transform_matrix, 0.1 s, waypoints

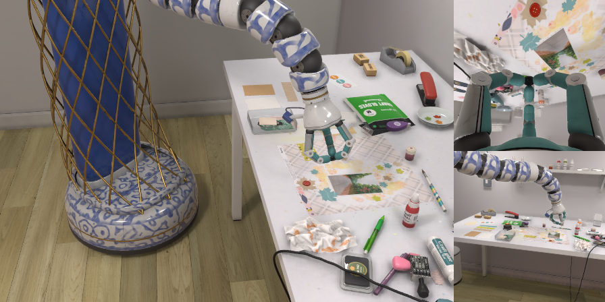R 1024 -227 860, 39 2 -92, 42 89 20, 15, tips 0 -17 132, 14 7 133, -12 6 133. Camera 1429 -1158 1547, -51 66 -56, 79 61 0
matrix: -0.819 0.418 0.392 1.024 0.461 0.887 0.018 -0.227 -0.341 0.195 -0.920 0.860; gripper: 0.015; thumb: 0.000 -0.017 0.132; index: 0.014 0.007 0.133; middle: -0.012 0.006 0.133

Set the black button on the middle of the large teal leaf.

matrix: -0.827 0.408 0.387 1.024 0.449 0.893 0.018 -0.227 -0.338 0.188 -0.922 0.836; gripper: 0.000; thumb: 0.000 -0.016 0.131; index: 0.012 0.006 0.131; middle: -0.011 0.005 0.132
